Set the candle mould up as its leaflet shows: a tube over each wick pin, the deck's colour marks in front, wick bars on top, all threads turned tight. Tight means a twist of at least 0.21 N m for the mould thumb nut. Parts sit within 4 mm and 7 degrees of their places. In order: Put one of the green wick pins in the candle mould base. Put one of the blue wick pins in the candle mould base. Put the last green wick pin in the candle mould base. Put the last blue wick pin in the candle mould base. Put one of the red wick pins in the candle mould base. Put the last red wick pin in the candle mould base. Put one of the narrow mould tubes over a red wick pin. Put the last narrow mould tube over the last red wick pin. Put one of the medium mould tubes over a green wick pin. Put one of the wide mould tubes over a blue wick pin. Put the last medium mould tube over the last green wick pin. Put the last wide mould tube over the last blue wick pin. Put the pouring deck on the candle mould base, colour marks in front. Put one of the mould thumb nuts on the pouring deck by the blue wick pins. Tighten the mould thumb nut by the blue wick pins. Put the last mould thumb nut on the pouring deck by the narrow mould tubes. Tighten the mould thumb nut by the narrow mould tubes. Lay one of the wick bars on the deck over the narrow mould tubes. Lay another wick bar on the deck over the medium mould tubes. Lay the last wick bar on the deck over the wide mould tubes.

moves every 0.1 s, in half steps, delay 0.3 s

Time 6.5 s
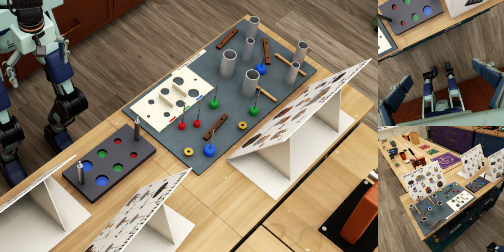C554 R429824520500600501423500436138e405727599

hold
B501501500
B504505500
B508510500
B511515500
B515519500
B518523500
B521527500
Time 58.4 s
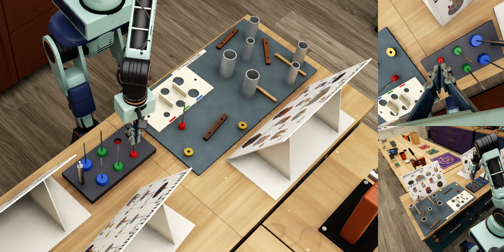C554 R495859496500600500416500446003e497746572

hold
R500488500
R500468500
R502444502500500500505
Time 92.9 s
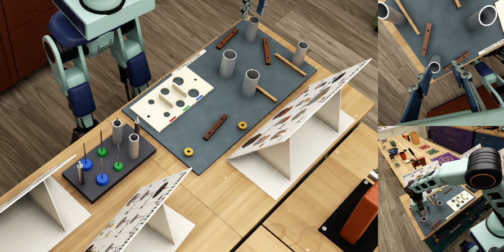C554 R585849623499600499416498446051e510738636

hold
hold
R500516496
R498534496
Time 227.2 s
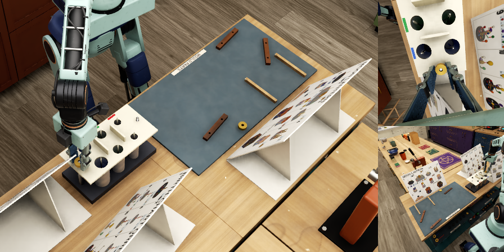C554 R460851470500600501581501441029e459754552

hold
R500500500500480500500
R500500500500450500500
R500500500500436500500
R500500500500432500500
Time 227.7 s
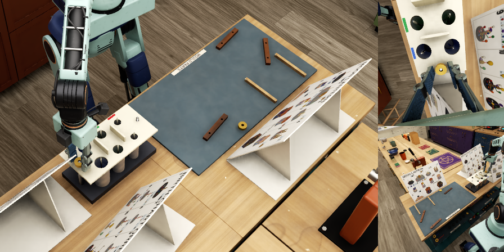C554 R460851470500600501582501443036e459754552

R500498500500452500500
R500498500500480500500
hold
hold
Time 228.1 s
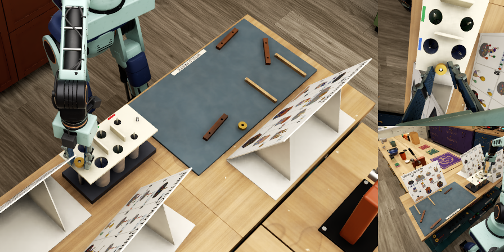C554 R460851470500600501599501486036e456754552

R500500500498500500484
hold
hold
hold
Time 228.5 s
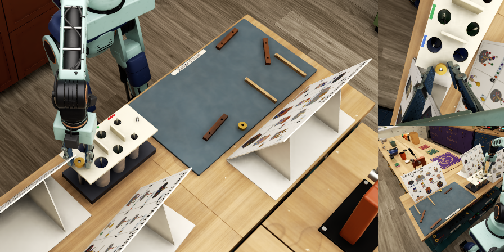C554 R460851470499600501599501490034e456754553

R500500500500510500500
R500500500500536500500
R500500500500558500504
R500500500500568500500
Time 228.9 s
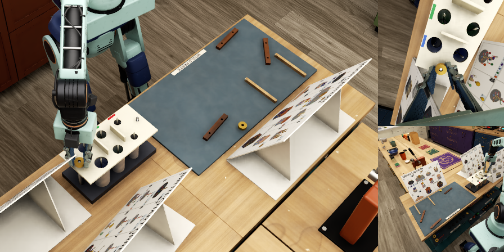C554 R460851470499600500599501487027e456753553

R500500500500560500500
R500500500500534500500
hold
hold
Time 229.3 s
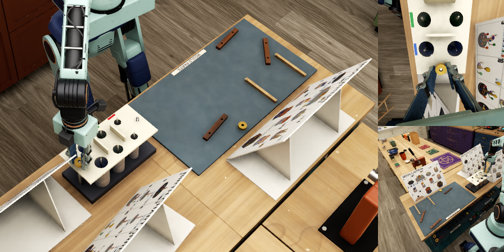C554 R460851470499600500583501445027e459753553

hold
hold
R500500500500500500510
R500500500500500500509
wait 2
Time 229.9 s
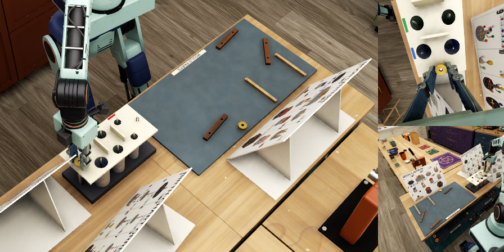C554 R460851470499600500581501441027e459753553

R500500500500490500500
R500500500500464500500
R500500500500442500500e492502500
R500500500500432500500
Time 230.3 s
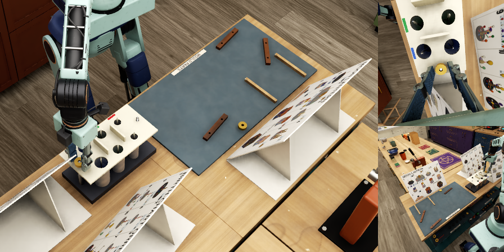C554 R460851470499600500581501442036e459753553

R500500500500440500500
R498500500500468500500
hold
hold
